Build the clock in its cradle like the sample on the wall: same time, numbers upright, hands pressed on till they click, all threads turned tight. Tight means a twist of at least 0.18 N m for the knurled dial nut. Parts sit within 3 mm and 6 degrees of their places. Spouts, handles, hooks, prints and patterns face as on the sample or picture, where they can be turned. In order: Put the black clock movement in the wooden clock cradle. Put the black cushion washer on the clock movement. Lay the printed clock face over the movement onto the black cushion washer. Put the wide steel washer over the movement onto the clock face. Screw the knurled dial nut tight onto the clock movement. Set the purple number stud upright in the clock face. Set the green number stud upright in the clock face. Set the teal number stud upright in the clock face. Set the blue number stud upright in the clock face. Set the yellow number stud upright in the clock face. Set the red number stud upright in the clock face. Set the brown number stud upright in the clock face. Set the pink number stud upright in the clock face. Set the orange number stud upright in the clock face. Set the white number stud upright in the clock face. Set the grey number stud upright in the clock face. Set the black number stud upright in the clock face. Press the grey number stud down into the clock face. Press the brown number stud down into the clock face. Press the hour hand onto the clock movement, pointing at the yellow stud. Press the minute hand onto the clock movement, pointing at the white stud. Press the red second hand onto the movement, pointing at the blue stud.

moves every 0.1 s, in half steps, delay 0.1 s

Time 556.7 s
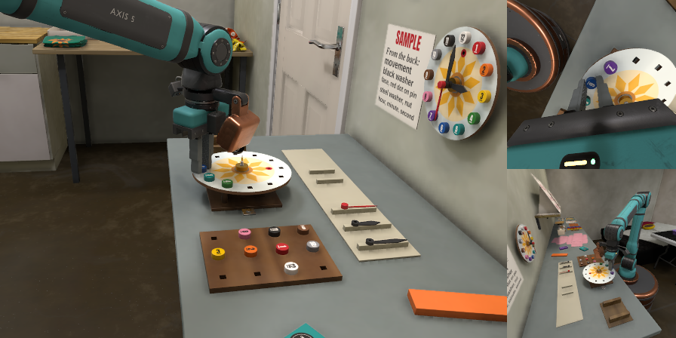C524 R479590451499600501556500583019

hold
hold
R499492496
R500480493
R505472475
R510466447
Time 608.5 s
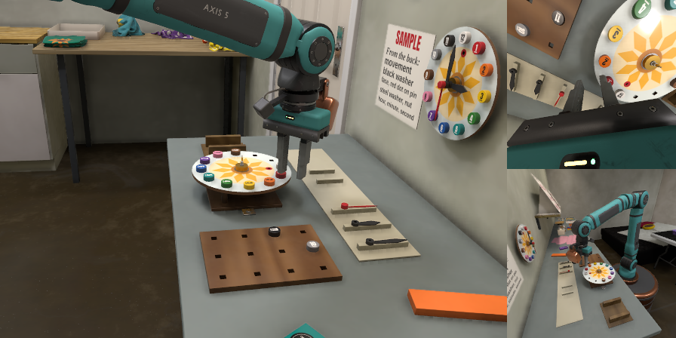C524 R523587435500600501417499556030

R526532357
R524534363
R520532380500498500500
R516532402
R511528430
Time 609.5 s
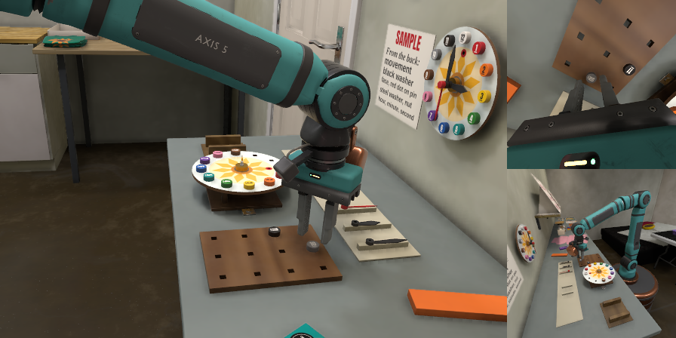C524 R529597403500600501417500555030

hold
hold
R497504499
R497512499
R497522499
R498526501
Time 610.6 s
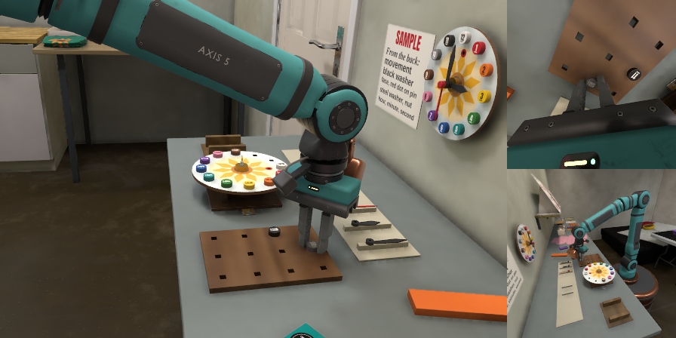C524 R529602403500600501417500555019

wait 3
R497488499
R497474502500502500500
R494450516500510500500
R487432535500524500500
R475426567500544500500
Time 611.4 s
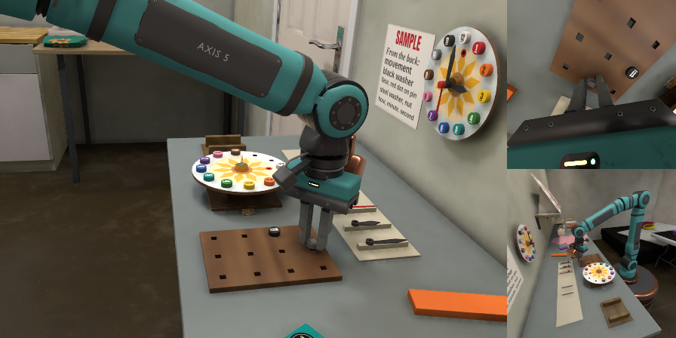C524 R529598404500600501418500557019

R466434596500562500500
R457448619500576500500
R454462632501584499500
R452472638501588498500
R452478639503590499500
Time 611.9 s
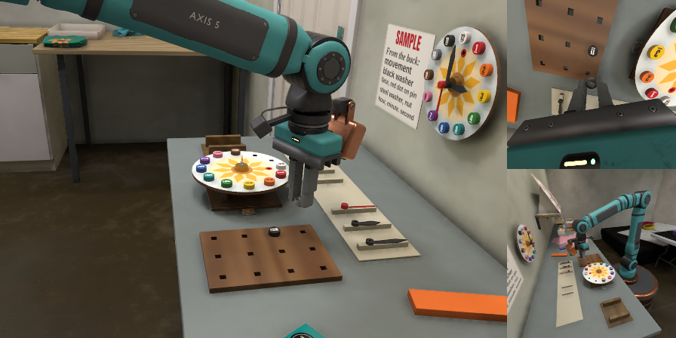C524 R523587423501600500448500585019

R452480640503590499500
R453482640503592499500
R450482640502592501500
R451484640502592500500
R452490637502588500500
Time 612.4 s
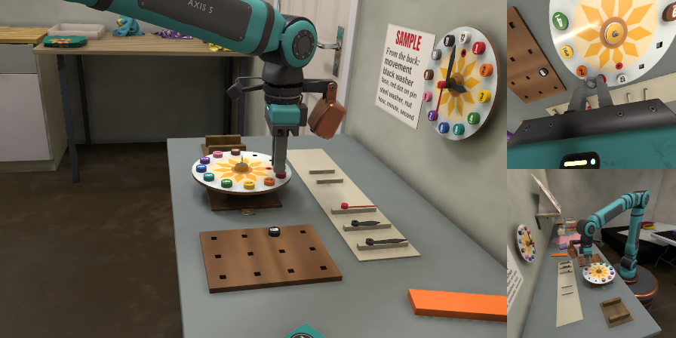C524 R514584449502600500503500600019

R455498630502584500500
R460510610502574500500
R468520590502560499500
R478524560500542500500
R486524537500526500500
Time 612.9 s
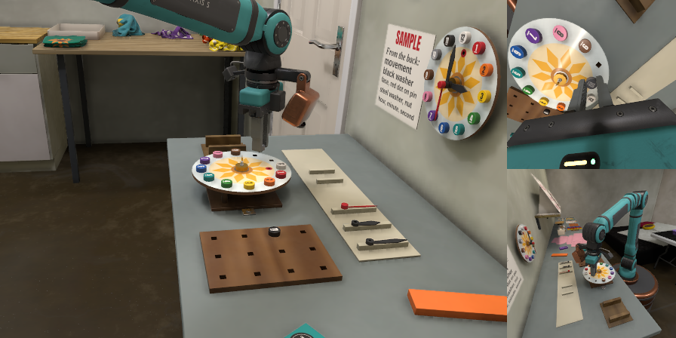C524 R507585471502600500550499587019

R492516517
hold
hold
hold
hold
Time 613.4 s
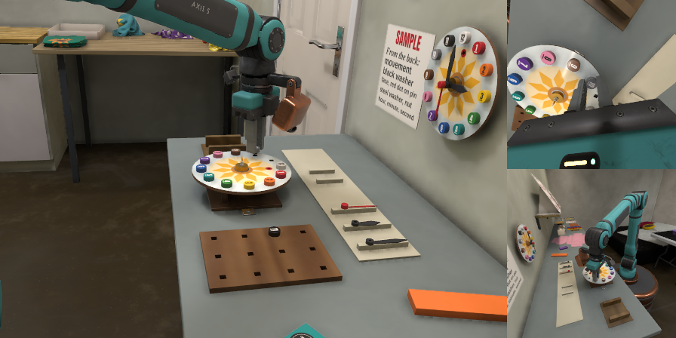C524 R505588474502600499557500582019

hold
hold
R499498496
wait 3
R501496497
hold
hold
R499498498501500502500
R499500498504500502500
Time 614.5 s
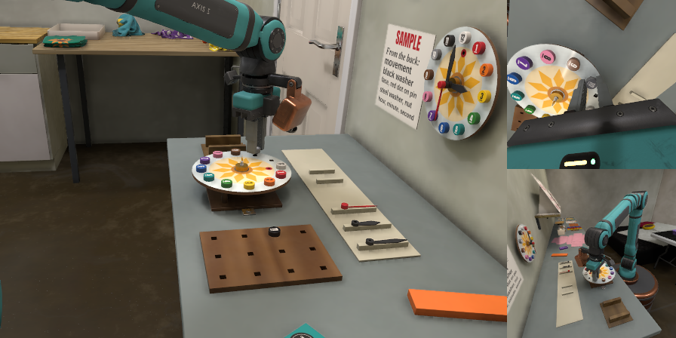C524 R506588474502600499557500582019

R501504497505500504500
R501506497
R498510497
R495512493
R493514490
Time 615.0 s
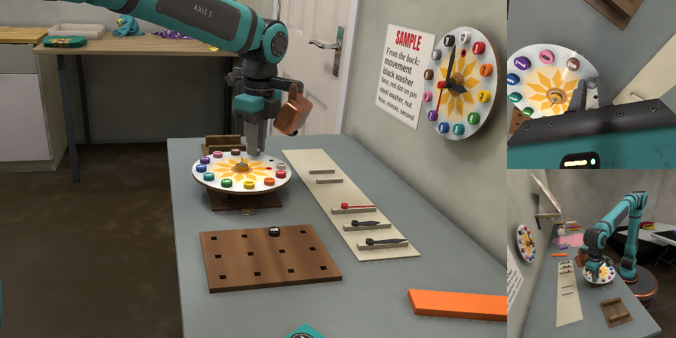C524 R506590474500600502557499582019

R492516488
R491520487
R492522488
hold
R497512492
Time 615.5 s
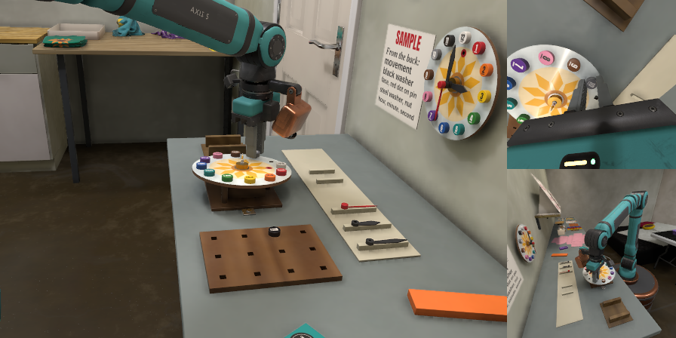C524 R505590474501600504557496582019

R499504496
R501498497
R501496497
hold
hold
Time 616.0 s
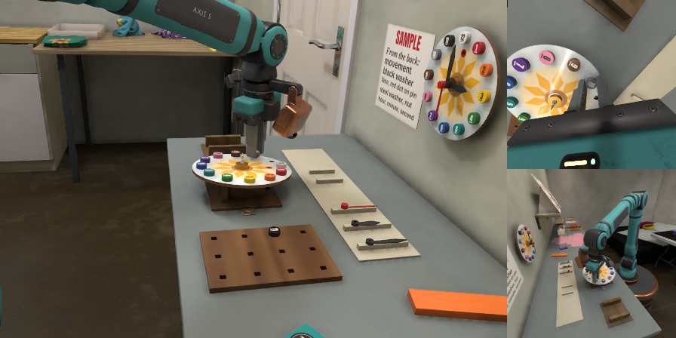C524 R506590474500600502557498582019

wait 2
R499494496
R498490497
R499488498
R499488498
hold
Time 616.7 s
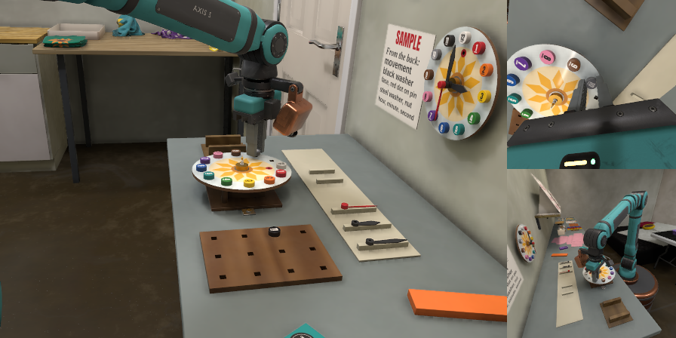C524 R506589474500600501557499582019

hold
R499494498
hold
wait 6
R499500498
R499504498
